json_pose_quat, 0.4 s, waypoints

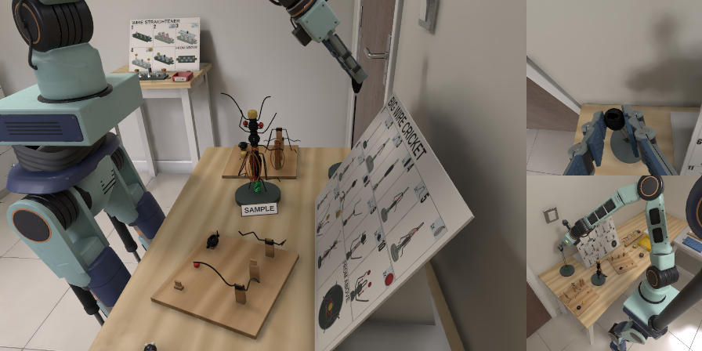R 631 135 276, 62 19 -76, 30 -96 0, 26. Base. Camera 532 -727 489, -12 86 -49, 99 12 -5
{"arm": {"position": [0.631, 0.135, 0.276], "rotation": [0.052, -0.929, -0.141, -0.340], "gripper": 0.026}, "base": [0.000, 0.000, 0.000]}

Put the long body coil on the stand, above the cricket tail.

{"arm": {"position": [0.631, 0.135, 0.265], "gripper": 0.000}}
